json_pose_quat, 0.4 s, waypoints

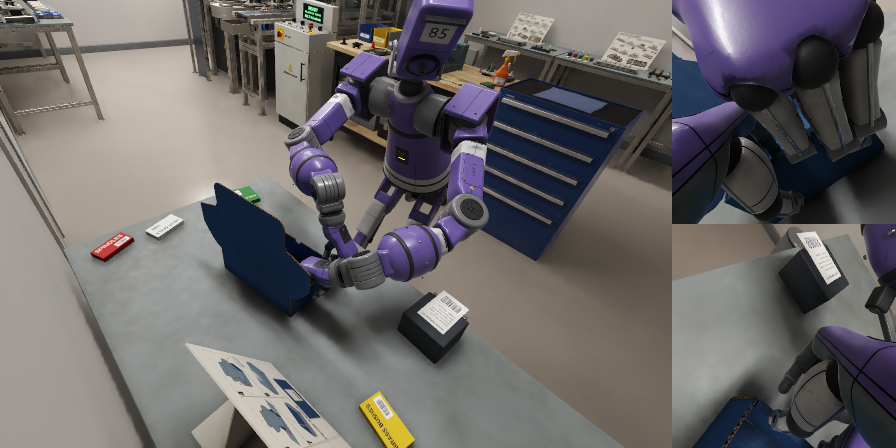R 541 119 84, 24 -22 -95, -11 96 -25, 10, tips 13 29 125, 16 64 125, 6 44 75, -10 40 66. L 617 107 54, 14 -20 -97, -5 98 -21, 19, tips 15 -22 124, 15 -70 125, 7 -42 69, -10 -40 64. Base. Camera 1041 478 739, -63 -45 -63, -65 76 10
{"right": {"position": [0.541, 0.119, 0.084], "rotation": [0.114, -0.071, 0.984, -0.118], "gripper": 0.010, "thumb": [0.013, 0.029, 0.125], "index": [0.016, 0.064, 0.125], "middle": [0.006, 0.044, 0.075], "ring": [-0.010, 0.040, 0.066]}, "left": {"position": [0.617, 0.107, 0.054], "rotation": [0.069, -0.031, 0.992, -0.104], "gripper": 0.019, "thumb": [0.015, -0.022, 0.124], "index": [0.015, -0.070, 0.125], "middle": [0.007, -0.042, 0.069], "ring": [-0.010, -0.040, 0.064]}, "base": [0.000, 0.000, 0.000]}

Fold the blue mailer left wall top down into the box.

{"right": {"position": [0.542, 0.118, 0.080], "rotation": [0.106, -0.072, 0.985, -0.114], "gripper": 0.000, "thumb": [0.021, 0.038, 0.122], "index": [0.015, 0.065, 0.126], "middle": [0.006, 0.043, 0.075]}, "left": {"position": [0.619, 0.107, 0.054], "rotation": [0.066, -0.031, 0.992, -0.104], "gripper": 0.018, "thumb": [0.015, -0.023, 0.124], "middle": [0.006, -0.045, 0.078], "ring": [-0.010, -0.040, 0.066]}}
